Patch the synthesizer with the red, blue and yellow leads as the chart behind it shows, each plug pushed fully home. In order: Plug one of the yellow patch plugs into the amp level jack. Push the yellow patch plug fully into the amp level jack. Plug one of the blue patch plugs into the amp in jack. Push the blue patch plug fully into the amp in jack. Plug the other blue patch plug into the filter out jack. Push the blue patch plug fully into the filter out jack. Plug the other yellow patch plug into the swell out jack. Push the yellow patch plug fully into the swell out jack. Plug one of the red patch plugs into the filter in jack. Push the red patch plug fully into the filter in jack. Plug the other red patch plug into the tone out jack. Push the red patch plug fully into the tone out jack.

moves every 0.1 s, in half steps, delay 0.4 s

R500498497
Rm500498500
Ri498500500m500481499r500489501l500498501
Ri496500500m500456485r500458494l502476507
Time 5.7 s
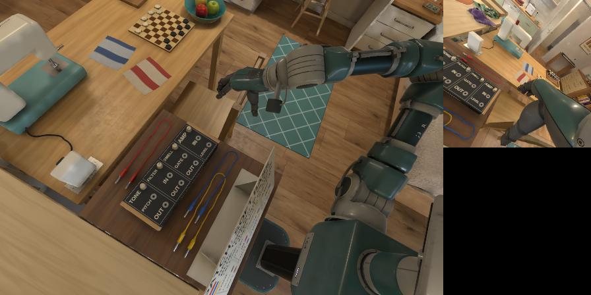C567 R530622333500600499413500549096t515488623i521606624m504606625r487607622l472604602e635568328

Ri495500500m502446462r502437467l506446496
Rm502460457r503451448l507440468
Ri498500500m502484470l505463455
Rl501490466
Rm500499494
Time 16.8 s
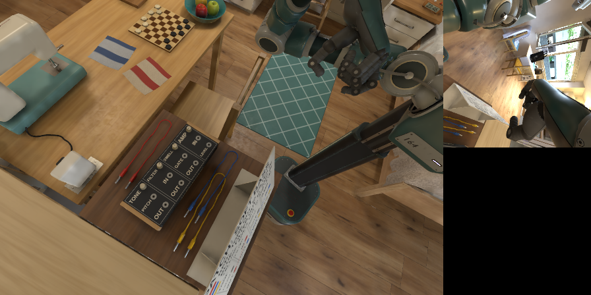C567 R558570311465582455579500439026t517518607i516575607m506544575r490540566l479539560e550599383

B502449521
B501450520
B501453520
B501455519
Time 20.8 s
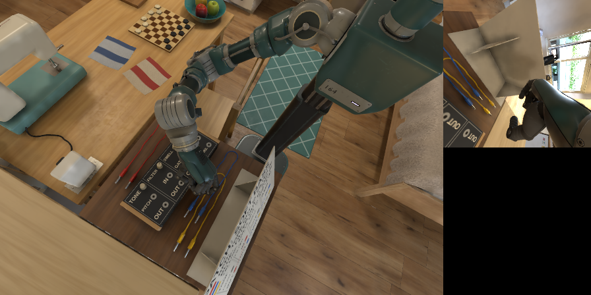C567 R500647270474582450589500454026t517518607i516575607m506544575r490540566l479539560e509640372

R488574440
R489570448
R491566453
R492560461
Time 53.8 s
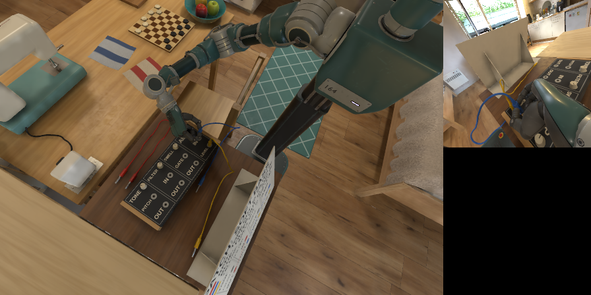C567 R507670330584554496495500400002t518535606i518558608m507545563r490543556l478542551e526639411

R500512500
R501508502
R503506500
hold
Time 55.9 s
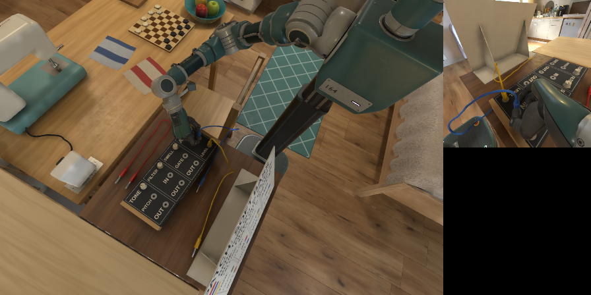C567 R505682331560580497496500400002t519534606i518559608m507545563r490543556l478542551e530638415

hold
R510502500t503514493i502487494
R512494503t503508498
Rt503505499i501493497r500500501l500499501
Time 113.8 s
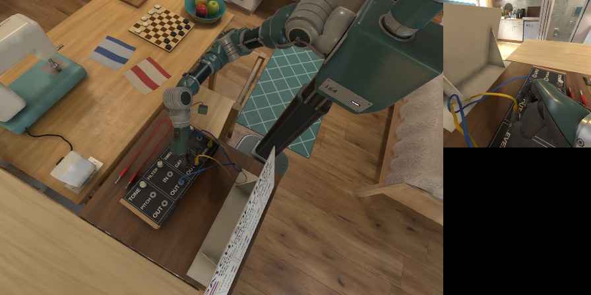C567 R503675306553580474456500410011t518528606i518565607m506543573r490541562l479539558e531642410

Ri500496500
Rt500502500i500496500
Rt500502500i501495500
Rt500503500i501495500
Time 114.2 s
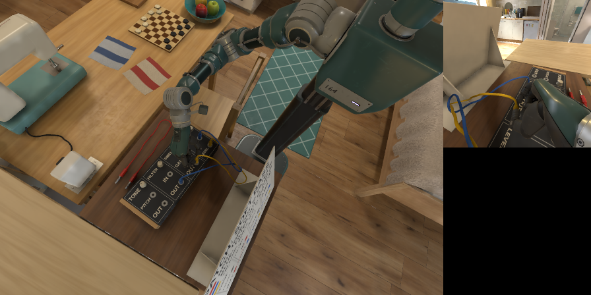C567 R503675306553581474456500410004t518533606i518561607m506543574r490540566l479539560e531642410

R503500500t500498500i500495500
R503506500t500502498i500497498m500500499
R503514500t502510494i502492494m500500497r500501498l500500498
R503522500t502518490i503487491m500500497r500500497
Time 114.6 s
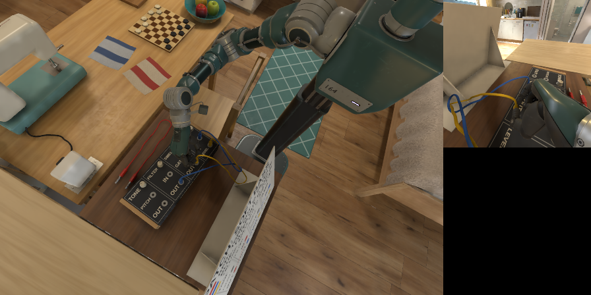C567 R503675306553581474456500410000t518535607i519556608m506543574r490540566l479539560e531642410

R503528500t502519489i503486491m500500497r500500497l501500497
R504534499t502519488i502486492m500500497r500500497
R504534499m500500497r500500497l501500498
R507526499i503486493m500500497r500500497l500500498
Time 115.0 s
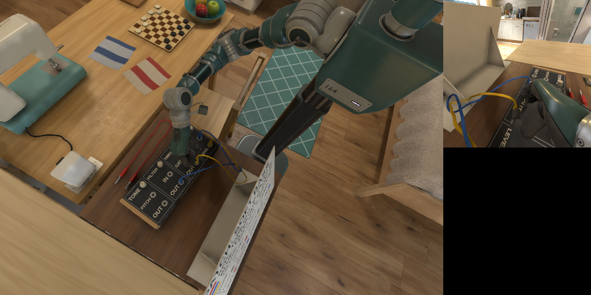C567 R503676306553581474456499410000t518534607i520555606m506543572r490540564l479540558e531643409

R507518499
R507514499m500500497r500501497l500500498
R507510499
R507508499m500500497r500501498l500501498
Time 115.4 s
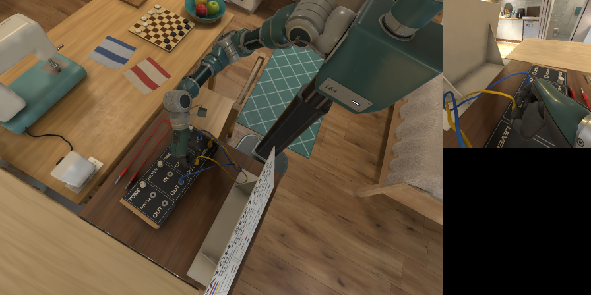C567 R503679306553581473456499410000t519534607i519555605m506543568r490540561l479540555e532644409

hold
hold
Ri503486492m500501499r500501499l500501498
hold
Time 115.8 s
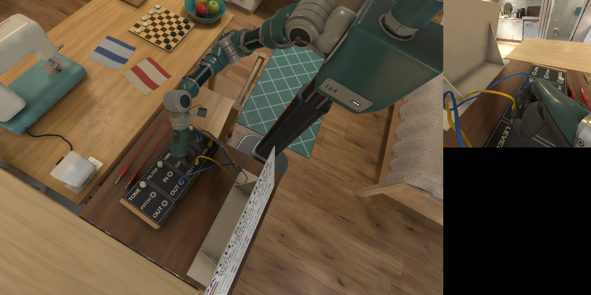C567 R503679306553581474456500410000t519534607i519555606m506543564r490541558l478540553e531643409

hold
Rt500510495i501492497
R507506499t500500501i500499500m500499500r500499500l500500501
R507504499t500499500i500501500
R506500501t500498500i500502500
R498494504t500497500i499503500
R489486509t500497500i499504501
R478482510498498504500t499493500i498510502m500500504r500500502l500500501
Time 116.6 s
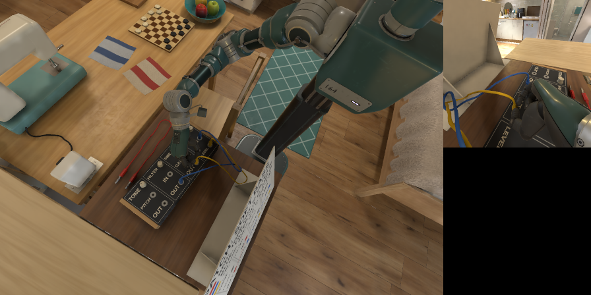C567 R503679306553581474456500410001t519533607i519555605m506544563r490541557l478541552e531643409

R468482511496492508500t498489500i498515501m500500506r500499506l501497503
R464482506496486514500t498490500i498514501m500500508l501499503
R460486501495480519500t499493500m500500506
R461490496492476525500i499504501m500500504r500500502l500500502
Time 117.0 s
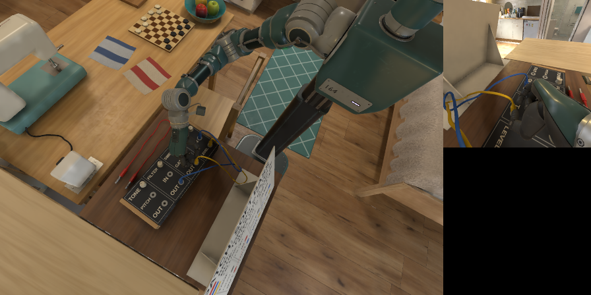C567 R500677307552581474457499410008t518529607i518560606m506543564r490541557l478541552e530642410

R462492494491472527500m500500503r500500502
R463490492491472527500i500501500r500500502l500500502
R460488491491472527500r500500502
R461488490491472527500l500500502
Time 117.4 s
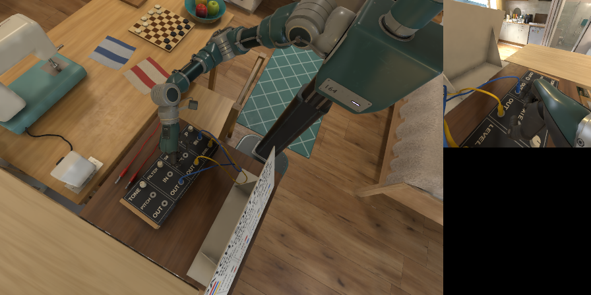C567 R491675308545586477470491405025t517518607i516574607m506543573r490540563l478540555e525640407

R460488491491472527500
R461488490491474527500
R463488492491474527500l501499501
R463488492491472527500
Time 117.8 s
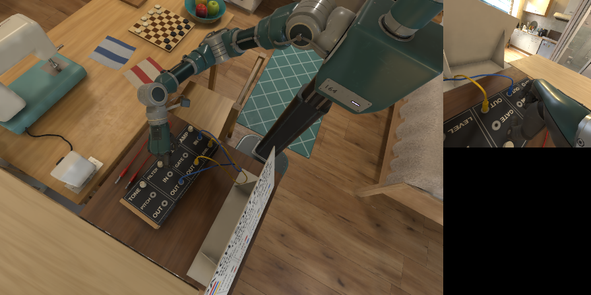C567 R482673306532592479492481402026t517518607i516575607m506543574r490540565l478540558e519638402

R460488491491472527500
R460488491491472527500
R460488491491472527500
R461490493491472527500
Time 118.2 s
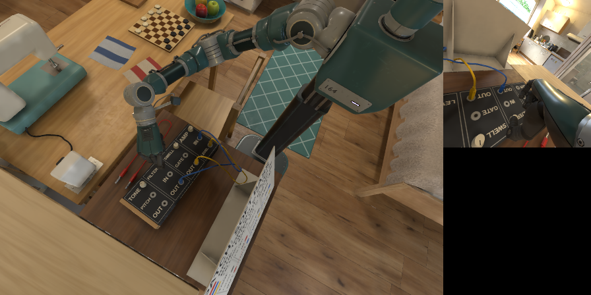C567 R473671304518596478516475404026t517518607i516575607m506543574r490540566l479539559e513637396

R461490493490474529500
R463490492490474529500
R463488492491472527500
R460488491491472527500
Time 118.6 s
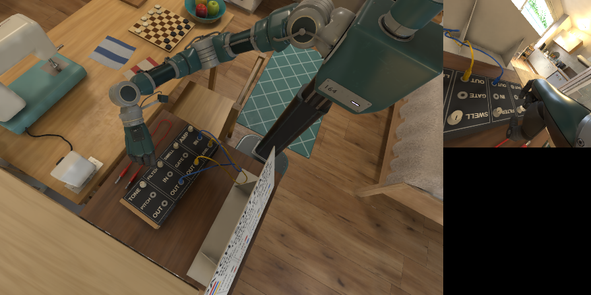C567 R464669302504596474540475412026t517518607i516575607m506543574r490540566l479539559e508634389

R460490491491472527500
R461490493491472527500
R461490493491472527500
R459490494491472527500
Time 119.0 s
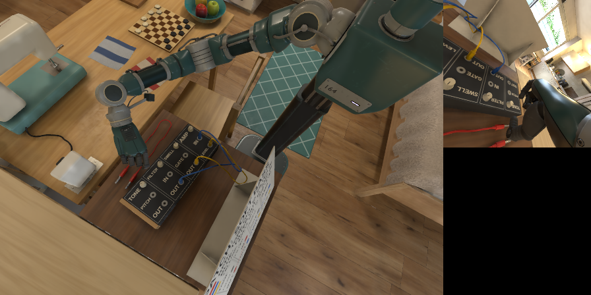C567 R454667300491594467561479424026t517518607i516575607m506543574r490540566l479539559e504631383

R461490493491474527500
R464490493493476526500
R471490495493478523500
R478492498495484517500
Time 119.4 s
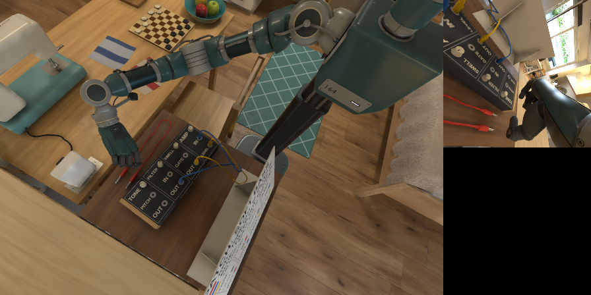C567 R445665298481589458578488439026t517518607i516575607m506543574r490540566l479539559e500627375

R487496500498490510500
R496498498499496506500
hold
R503496500
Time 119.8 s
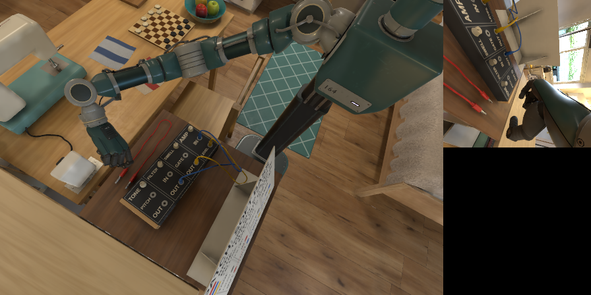C567 R438664296475583450588498453026t517518607i516575607m506543574r490540566l479539559e497623369

hold
R504498502
R504506502e499506496
R504520502e499520496
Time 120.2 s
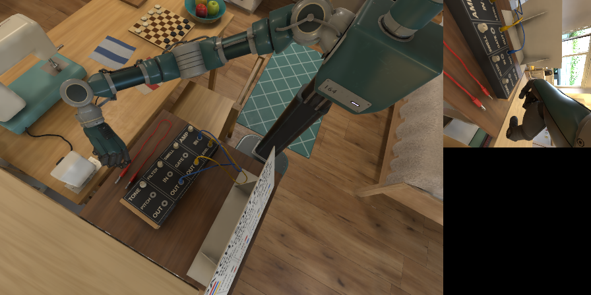C567 R437663296474582449589500454026t517518607i516575607m506543574r490540566l479539559e496622368

R503536500e498534494
R504548499e498542494
R503552500e499544493
R504550502e501544494
R504544502e499542496
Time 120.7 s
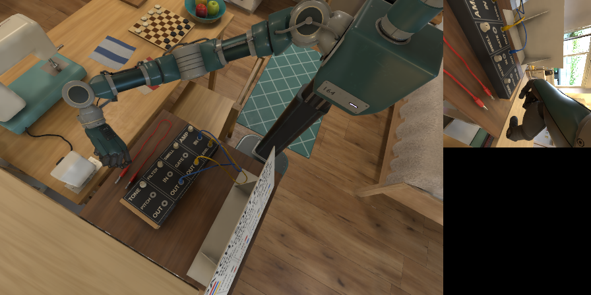C567 R437668296474582449589500454026t517518607i516575607m506543574r490540566l479539559e496626368

R506540501e499542496
R504540502e498540494
R503540500e498540494
R503540500e498540494
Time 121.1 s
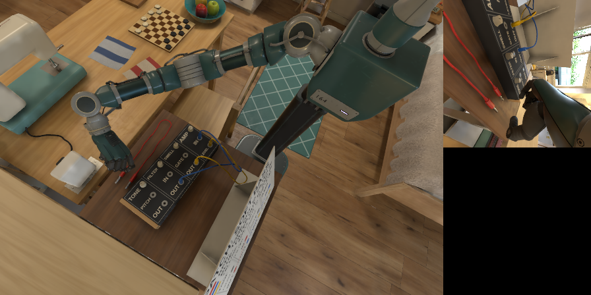C567 R437679296474582449589500454026t517518607i516575607m506543574r490540566l479539559e497636368

R503536500e497540497
R506524501e497536500
hold
R504500502
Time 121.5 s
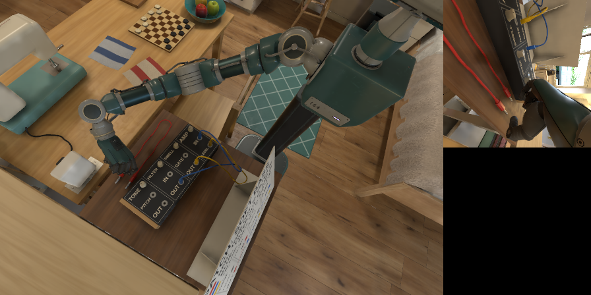C567 R437687296474582449589500454026t517518607i516575607m506543574r490540566l479539559e497645368

hold
hold
hold
R500502503
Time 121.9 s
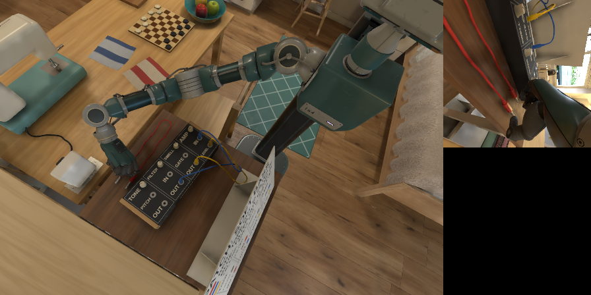C567 R437691296474582449589500454026t517518607i516575607m506543574r490540566l479539559e496650368

R494508505
R491516508
R489520509
R492520509
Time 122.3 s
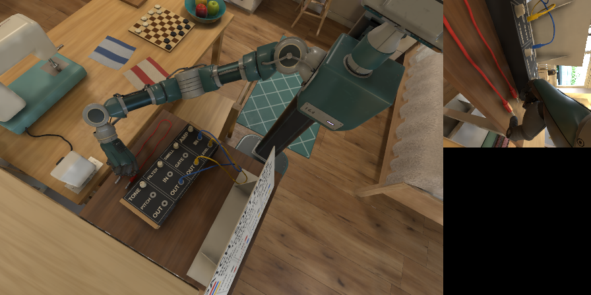C567 R437691296474582449589500454026t517518607i516575607m506543574r490540566l479539559e496650368

R495518507
R494516505
R492510506
R492506506
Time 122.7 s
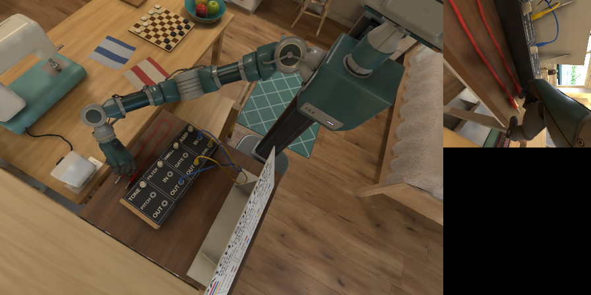C567 R434695298474582449589499454026t517518607i516575607m506543574r490540566l479539559e496648365

R495502507
hold
hold
hold
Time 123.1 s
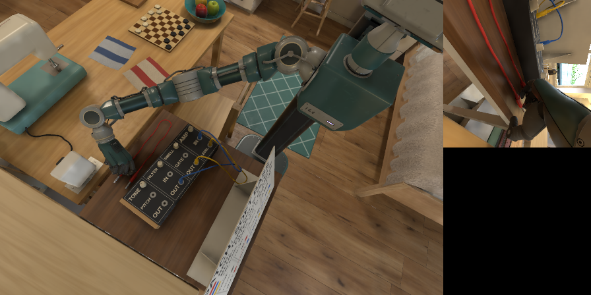C567 R432698299474582449589499454026t517518607i516575607m506543574r490540566l479539559e495646362

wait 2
R506500501t500505499i501495500
R508500501501504502500
R510500500501506502500
R512500498498506501500t500502500i500495500
R512500498498506501500
R512500498500506500500t500499501i501496501
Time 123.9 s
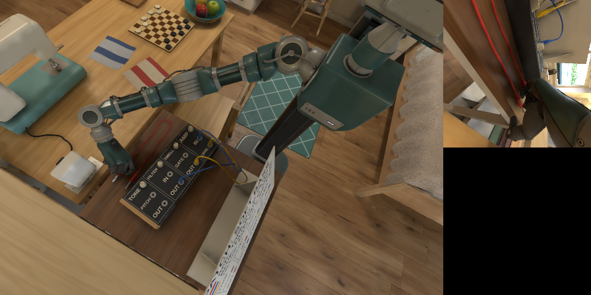C567 R431698299474582449589499454023t517520607i516574607m506543574r490540566l479539559e495647363

R512500498t500495500i501496501
R512502498500502500500i501496501
R510504500i500495501
R508506501i500495500
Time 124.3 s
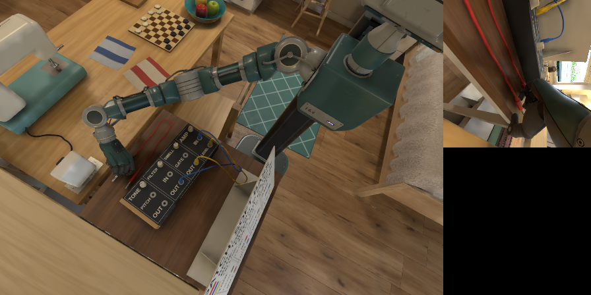C567 R433698299471582450587500450017t517523606i517568607m506543574r490540566l479539559e496650367

Ri500495500
R504506502498500501500i501495500
R504506502500500500500i501495500
hold
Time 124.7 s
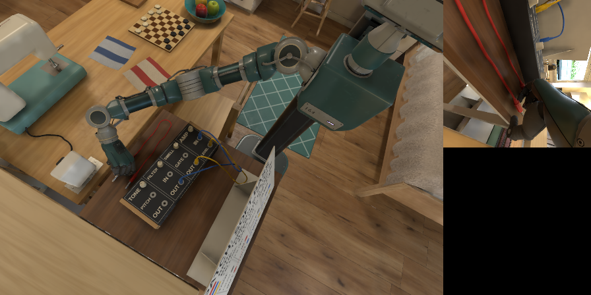C567 R434698298471582450586500449019t517519606i518563608m506543574r490540566l479539559e497651368

Ri500496500
Ri500496501
Ri500496501
R503506503500500503500i500496501
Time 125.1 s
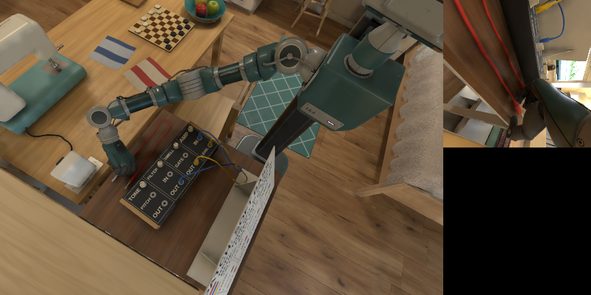C567 R434698298471581450586499449017t517519606i519559607m506543574r490540566l479539559e497651368

Ri500496500
Ri500500501
Rt500506499i501496498m500500498r500501499l500501499
Rt501511498i502492495m500500497r500500497l500500498
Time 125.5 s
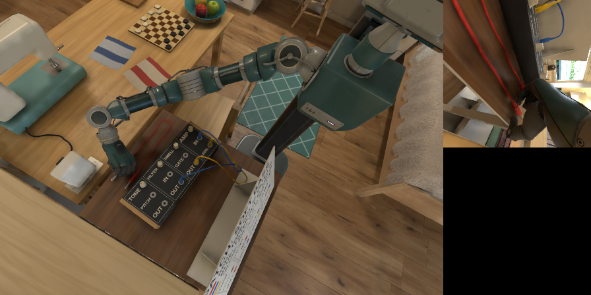C567 R434698298471582450586499449016t517519606i519555607m506543574r490540566l479539559e497651368

Rt501513497i502489494m500500497l501500497
Rt501511497i502490496m500500497r500500497l501500497
Rt500510496i501488495m500500497r500500497
R504506499t501509495i502486493m500500497r500500497l500500498
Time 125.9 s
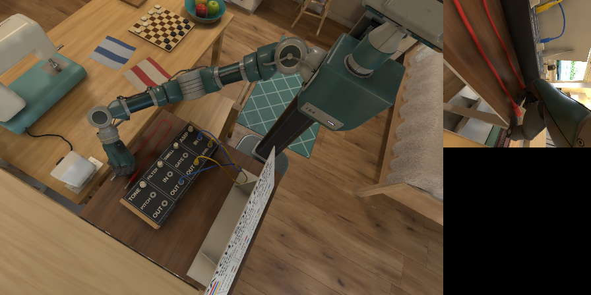C567 R434698298470581450586500449011t517522606i519553606m507543573r490540565l479539559e497652368

R504506499i503485491m500500497r500500497l500500498
R506502498i503485490m500500497l500501498
R506494498500500497500m500500497r499501498l500501498
R509480498502502496500
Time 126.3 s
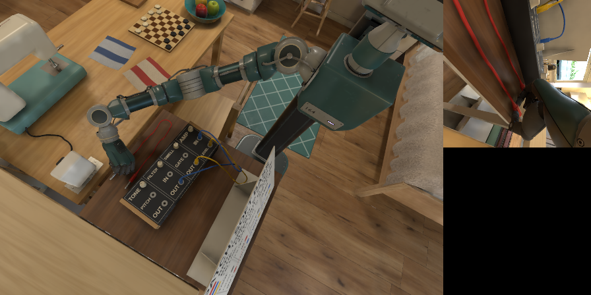C567 R434697299469581450586500449004t517529608i519554608m507543569r491540561l479539555e497651369

R512466498502504493500t500507493m500501498r500501498l500501498
R516458500506508488500t498502495i502488493m500501498r500501498
R521458501509510480500t498499496i502491495l500501499
R526460500513514474500i502491494m500501499r500501499
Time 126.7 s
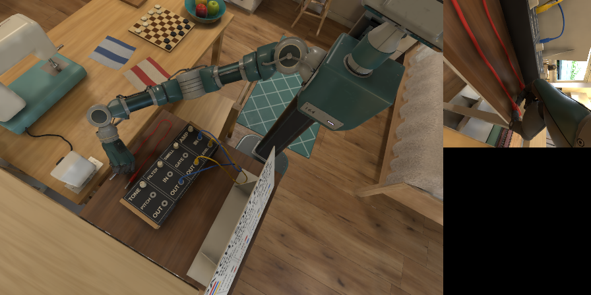C567 R434697298471582451586500449004t518530609i519554609m507543565r490540558l479540553e497651369

R529464497515516470500i500492495r500502499
R529466497515518470500i500494496
R530466499515518470500
R531468501516518469500
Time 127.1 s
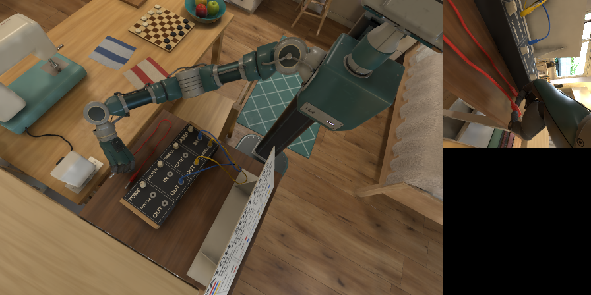C567 R437689298477587456582493443006t517527607i521551608m507544563r490541556l478541551e496649370

R530470499516518469500
R530474496516518469500
R532478495515518470500
R532482495513518469500
